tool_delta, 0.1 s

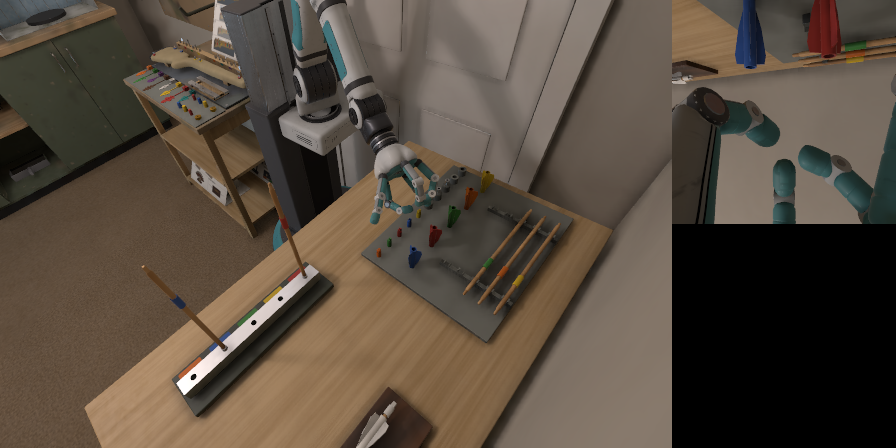R 115 564 504, 36 49 -79, 69 -72 -13, 22, tips 0 -19 132, 113 -37 129, 11 16 133, -11 16 132, -109 -35 133. Base. Camera 718, -9 76 64, 99 11 0

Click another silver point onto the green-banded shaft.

R500500499500500500499t500500500i500500500m500500500r500500500l496499496 B503500507
